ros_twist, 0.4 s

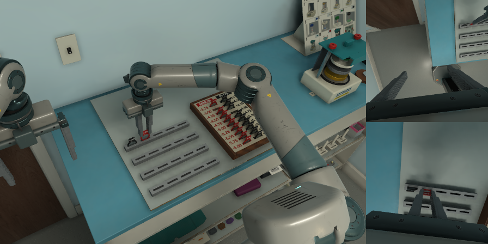R 679 -18 73, 0 0 -100, -1 -100 0, 23. L 502 319 327, 0 0 -100, 0 -100 0, 128. Base. Camera 21 271 917, 55 -38 -74, -52 -85 5

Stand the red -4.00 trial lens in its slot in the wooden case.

right_twist: {linear: {x: -0.003, y: -0.162, z: 0.083}, angular: {x: 0.00, y: 0.00, z: 0.00}}
right_gripper: {position: 0.000}
left_twist: {linear: {x: 0.000, y: 0.001, z: 0.000}, angular: {x: 0.00, y: 0.00, z: 0.00}}
left_gripper: {position: 0.128}
cmd_vel: {linear: {x: 0.000, y: 0.000}, angular: {z: 0.000}}
